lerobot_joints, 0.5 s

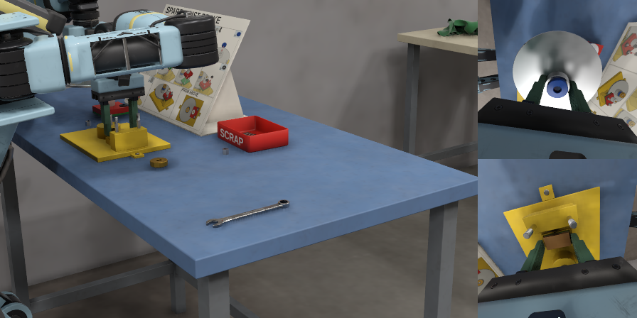R joints 123 17 -95 118 -88 85 10, 369 -16 47, 0 0 -100, -100 0 0, 53. L joints 126 54 -83 127 101 -98 -16, 399 223 133, 0 0 -100, 100 1 0, 44. Torso joints 381. Base. Camera -326 -1636 533, 50 81 -31, 84 -54 -2
{"right_j1.pos": 123.2, "right_j2.pos": 17.3, "right_j3.pos": -95.2, "right_j4.pos": 118.0, "right_j5.pos": -88.0, "right_j6.pos": 84.6, "right_j7.pos": 10.4, "right_grip.pos": 48, "left_j1.pos": 126.3, "left_j2.pos": 54.4, "left_j3.pos": -82.7, "left_j4.pos": 127.0, "left_j5.pos": 101.3, "left_j6.pos": -97.9, "left_j7.pos": -15.9, "left_grip.pos": 40, "t1.pos": 381.0, "forward.pos": 0.0, "left.pos": 0.0, "turn_left.pos": 0.0}

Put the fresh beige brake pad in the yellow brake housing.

{"right_j1.pos": 124.2, "right_j2.pos": 17.4, "right_j3.pos": -93.9, "right_j4.pos": 118.0, "right_j5.pos": -86.3, "right_j6.pos": 85.6, "right_j7.pos": 10.3, "right_grip.pos": 55, "left_j1.pos": 126.6, "left_j2.pos": 54.4, "left_j3.pos": -82.4, "left_j4.pos": 126.9, "left_j5.pos": 101.8, "left_j6.pos": -98.2, "left_j7.pos": -15.8, "left_grip.pos": 31, "t1.pos": 381.2, "forward.pos": -0.1, "left.pos": 0.0, "turn_left.pos": 0.0}
